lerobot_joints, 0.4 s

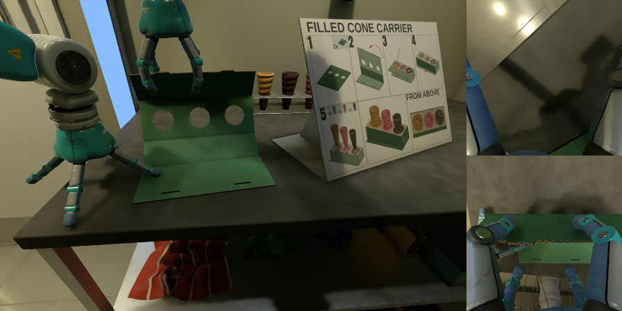R joints 104 40 -102 77 -71 70 27, 554 -153 164, 9 -3 -100, -90 -43 -7, 92, tips 0 -54 123, 54 0 123, 0 51 123, -51 0 123. L joints 86 8 -96 47 -85 70 35, 539 23 -6, 5 7 -100, 94 -35 2, 126, tips 0 105 99, 104 0 100, 0 -104 100, -106 0 98. Torso joints 428. Base. Head -30 32. Camera 153 -45 243, 73 -43 -52, -51 -86 0
{"right_j1.pos": 104.4, "right_j2.pos": 40.0, "right_j3.pos": -102.2, "right_j4.pos": 77.0, "right_j5.pos": -71.5, "right_j6.pos": 70.4, "right_j7.pos": 27.0, "right_grip.pos": 73, "right_thumb_x.pos": 0.0, "right_thumb_y.pos": -54.0, "right_thumb_z.pos": 123.2, "right_index_x.pos": 53.8, "right_index_y.pos": 0.0, "right_index_z.pos": 123.4, "right_middle_x.pos": 0.0, "right_middle_y.pos": 51.1, "right_middle_z.pos": 123.3, "right_ring_x.pos": -50.9, "right_ring_y.pos": 0.0, "right_ring_z.pos": 123.2, "left_j1.pos": 86.0, "left_j2.pos": 8.2, "left_j3.pos": -95.9, "left_j4.pos": 46.7, "left_j5.pos": -85.0, "left_j6.pos": 70.0, "left_j7.pos": 35.3, "left_grip.pos": 100, "left_thumb_x.pos": 0.0, "left_thumb_y.pos": 104.7, "left_thumb_z.pos": 99.2, "left_index_x.pos": 104.0, "left_index_y.pos": 0.0, "left_index_z.pos": 100.3, "left_middle_x.pos": 0.0, "left_middle_y.pos": -104.0, "left_middle_z.pos": 100.3, "left_ring_x.pos": -105.5, "left_ring_y.pos": 0.0, "left_ring_z.pos": 98.1, "t1.pos": 427.8, "forward.pos": 0.0, "left.pos": 0.0, "turn_left.pos": 0.0, "pan.pos": -30.5, "tilt.pos": 31.6}

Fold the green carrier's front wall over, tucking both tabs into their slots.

{"right_j1.pos": 103.0, "right_j2.pos": 34.5, "right_j3.pos": -98.7, "right_j4.pos": 55.5, "right_j5.pos": -64.8, "right_j6.pos": 81.2, "right_j7.pos": 11.7, "right_grip.pos": 74, "right_thumb_x.pos": 0.0, "right_thumb_y.pos": -53.9, "right_thumb_z.pos": 123.2, "right_index_x.pos": 54.0, "right_index_y.pos": 0.0, "right_index_z.pos": 122.9, "right_middle_x.pos": 0.0, "right_middle_y.pos": 52.9, "right_middle_z.pos": 123.2, "right_ring_x.pos": -52.7, "right_ring_y.pos": 0.0, "right_ring_z.pos": 123.1, "left_j1.pos": 85.6, "left_j2.pos": 4.1, "left_j3.pos": -99.1, "left_j4.pos": 42.5, "left_j5.pos": -87.2, "left_j6.pos": 72.1, "left_j7.pos": 36.3, "left_grip.pos": 100, "left_thumb_x.pos": 0.0, "left_thumb_y.pos": 104.8, "left_thumb_z.pos": 99.0, "left_index_x.pos": 105.6, "left_index_y.pos": 0.0, "left_index_z.pos": 98.8, "left_middle_x.pos": 0.0, "left_middle_y.pos": -105.6, "left_middle_z.pos": 98.8, "left_ring_x.pos": -82.6, "left_ring_y.pos": 0.0, "left_ring_z.pos": 118.0, "t1.pos": 427.1, "forward.pos": 0.1, "left.pos": 0.0, "turn_left.pos": 0.0, "pan.pos": -30.4, "tilt.pos": 31.5}
